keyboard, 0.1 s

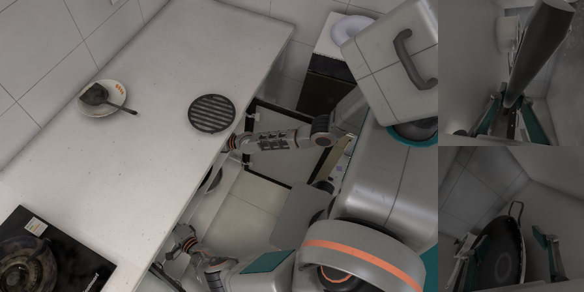R -135 1227 772, -89 36 30, 46 57 68, 100. L -269 1229 414, -67 16 73, 5 -97 26, 22. Camera 1333, -2 86 51, 100 3 0

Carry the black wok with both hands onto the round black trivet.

R> f5 l2 L> x22
